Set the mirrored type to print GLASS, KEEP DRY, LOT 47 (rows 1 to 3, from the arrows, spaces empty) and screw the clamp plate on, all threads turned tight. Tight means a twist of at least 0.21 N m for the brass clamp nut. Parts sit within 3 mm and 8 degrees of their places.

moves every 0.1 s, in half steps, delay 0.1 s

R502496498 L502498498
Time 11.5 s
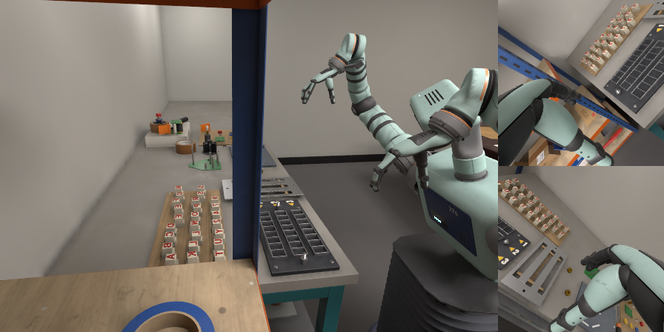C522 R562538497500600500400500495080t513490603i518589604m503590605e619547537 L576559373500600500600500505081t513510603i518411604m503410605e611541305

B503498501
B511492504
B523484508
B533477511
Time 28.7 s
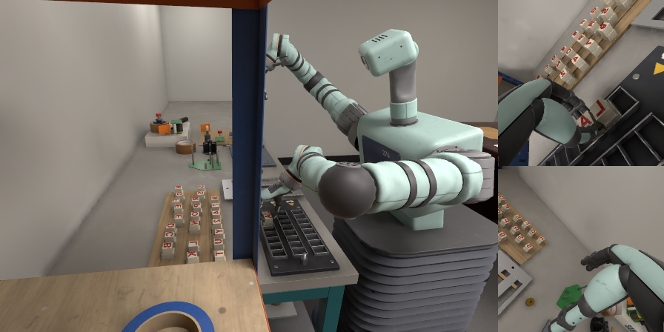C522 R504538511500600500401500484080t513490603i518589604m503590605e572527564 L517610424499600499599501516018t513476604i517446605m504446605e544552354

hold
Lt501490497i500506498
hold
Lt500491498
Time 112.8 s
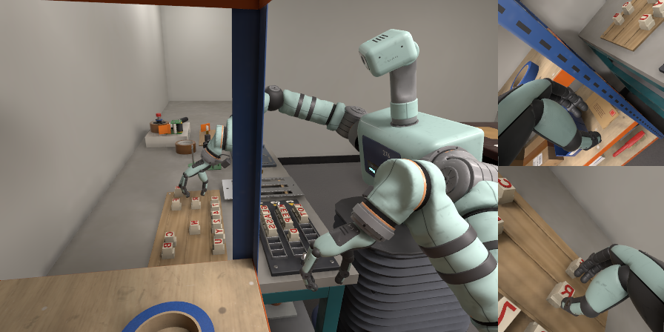C522 R460605449500600500401500484033t512516604i518562605m503563605e523538512 L536589342500600500599500516034t513484604i518437606m504437605e605595316

R503526503500502500500t500506500i500495500m500495500
R502526500i500495500
R502516500t500505500i500495500m500495500
Rt500501500i500498500m500498500
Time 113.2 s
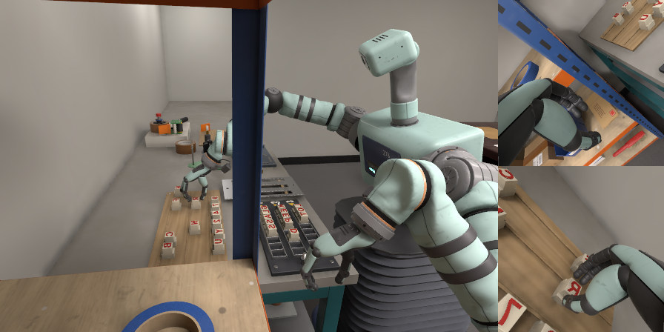C522 R460610449500600500401500485025t513521604i518558605m503559605e523540511 L536589342500600500599500516034t513484604i518437606m504437605e605595316

Rt501509498i500494499m500497499
R502482502t502522492i499485495m500493497
R502466502t504533485i499478491m500488496
R503452503
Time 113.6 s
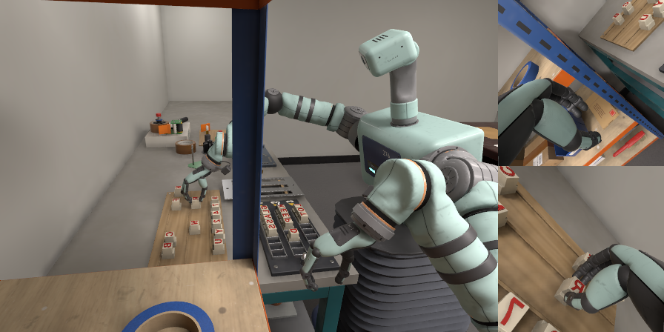C522 R460610449500600500401500485018t513525604i518555605m503556605e523540511 L536589342500600500599500516034t513484604i518437606m504437605e605595316

R509444498t503528487
R541454474t503525489i499481493m501490496
R577468450t502521492i499485495m501492497e507462477
R599482436t502516494i499488496m501494498e508460467
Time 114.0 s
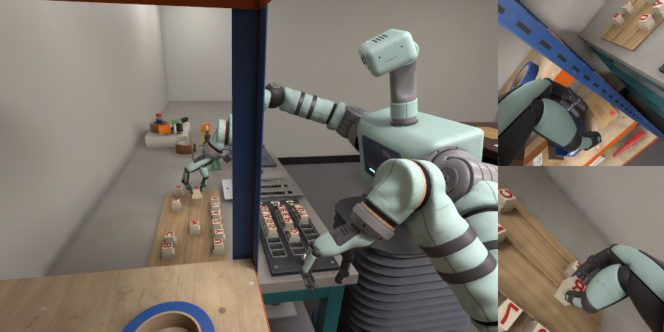C522 R463600446500600500401500485016t513526604i518555605m503555605e524535512 L536589342500600500599500516034t513484604i518437606m504437605e605595316

R606490432t501513496i499490497m500495498
R606496432t501509498i500492498m500496499
R606496432t500508498i500494498m500497499
R608498432t500508498
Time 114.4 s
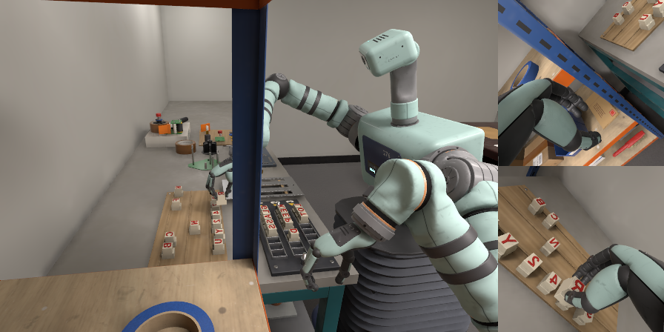C522 R485598432499600500401499485017t513525604i518555605m503555605e526526504 L536589342500600500599500516034t513484604i518437606m504437605e605595316

R608496432t501508498i499495499m500498499
R608496432t501509498
R606498432t501512497i500493498m500496499
R606500432i500492498
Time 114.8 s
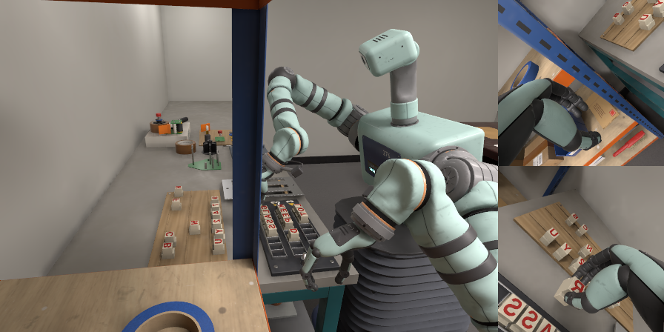C522 R509598417500600500401500485018t513525604i517555605m503556605e530520488 L536589342500600500599500516034t513484604i518437606m504437605e605594316

R602502433i500491497m500495498
R586508446i499492498
R566514462t501510497
R537508480i500493498m500497499
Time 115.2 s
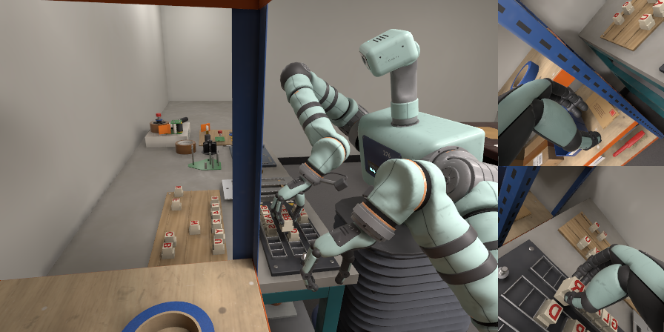C522 R530599403500600501401500485017t513525604i518554605m503555605e538517468 L536589342500600500599500516034t513484604i518437606m504437605e605594316

R512500494498498500500
Rt500509497i500494498
hold
R502500502t501511497i499493498
